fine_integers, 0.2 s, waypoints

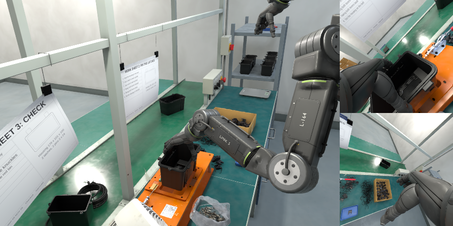R 474 57 1345, 0 0 -100, 100 0 0, 81, tips 13 -10 103, 18 89 104, 3 90 105, -11 90 102, -24 88 86. L 343 477 966, 3 1 -100, -80 -60 -4, 81, tips 13 13 101, 17 -99 98, 3 -95 102, -11 -94 100, -23 -90 85. Camera -404 786 1502, 86 -31 -41, -35 -93 -3
47365,5709,134468,-22206,-22221,51,8060,1252,-1035,10329,1776,8898,10428,330,8962,10528,-1055,8989,10218,-2366,8784,8576,34290,47658,96565,-27849,13929,-374,8060,1255,1313,10089,1748,-9898,9759,343,-9465,10244,-1070,-9410,10015,-2343,-8976,8451

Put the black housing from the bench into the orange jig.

47366,5646,134467,-22212,-22213,32,8060,1252,-1034,10329,1776,8898,10428,330,8961,10529,-1056,8989,10218,-2366,8784,8577,34227,47700,96233,-27826,13900,-348,8060,1110,386,10295,1743,-9345,10022,323,-8909,10384,-1063,-9013,10105,-2342,-8992,8463
